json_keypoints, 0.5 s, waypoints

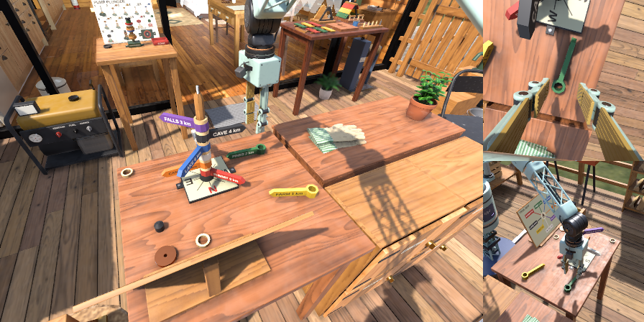R 989 -211 146, -1 -1 -100, 99 10 -1, 59. Base. Camera 350 144 617, 66 -32 -68, -41 -91 3
{"arm": {"points": [990.2, -210.7, 266.2, 949.8, -215.4, 146.6, 1028.3, -207.3, 145.8]}, "base": [0.0, 0.0, 0.000]}

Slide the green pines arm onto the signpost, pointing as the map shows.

{"arm": {"points": [980.2, -241.5, 179.4, 940.6, -239.3, 59.4, 1019.3, -245.0, 59.3]}, "base": [0.0, 0.1, 0.000]}
